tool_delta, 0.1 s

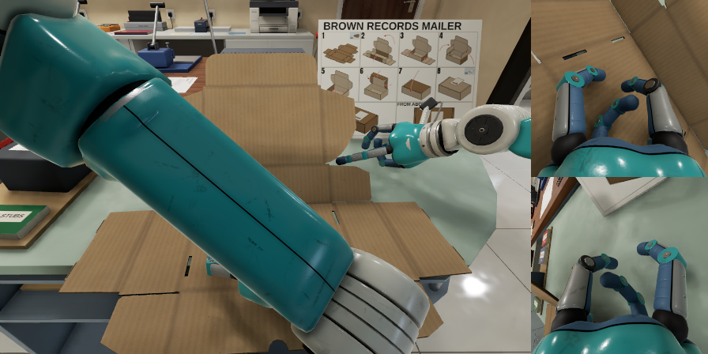R 219 268 470, -47 56 68, 25 83 -50, 0, tips 0 -12 120, 39 0 123, 0 -17 87, -94 0 111. L -33 293 233, -44 56 70, -13 -82 56, 0, tips 0 12 119, 34 0 123, 0 17 87, -97 0 107. Base. Head 1 35. Camera 1050, 0 58 81, 100 0 0

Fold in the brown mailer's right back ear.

R515512486482513503500t500499501i500500500m500500500r497500496 L500494502501503507501t500501501i501500500m500500501r499500498 B500500500
